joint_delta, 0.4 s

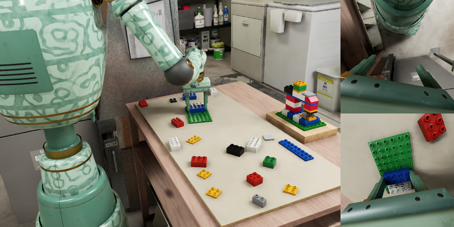R joints -5 32 8 91 66 -105 18, 319 -456 791, 1 1 -100, -15 99 0, 62. L joints -1 3 -45 103 40 -121 86, 244 32 789, 0 0 -100, 0 100 0, 110. Torso joints 420. Base. Camera -903 -473 1321, 91 10 -41, 7 -99 -8

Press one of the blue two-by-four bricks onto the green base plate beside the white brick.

R509499494491499496502490 B500500500
